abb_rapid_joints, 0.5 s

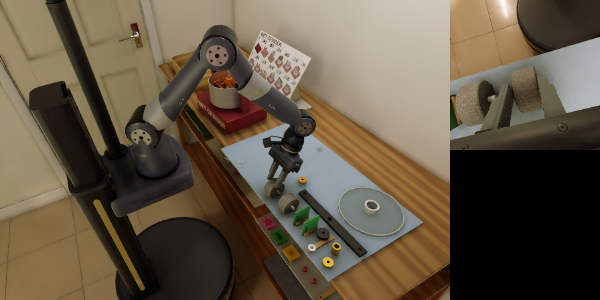R joints 33 51 80 -14 71 -26, 386 -268 79, -42 0 -91, 0 100 0, 34. Torso joints 515. Base. Camera -44 -858 841, 31 70 -65, 89 -46 -7
MoveAbsJ [32.6,50.5,80.3,-13.9,70.7,-25.7], vmax, fine, tool0;
g_MoveTo 33.8;
Set_torso [514.9];
Set_base [0.0,0.0,0.0];

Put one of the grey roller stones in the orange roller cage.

MoveAbsJ [32.3,48.6,80.5,-13.8,72.5,-26.2], vmax, fine, tool0;
g_MoveTo 0.4;
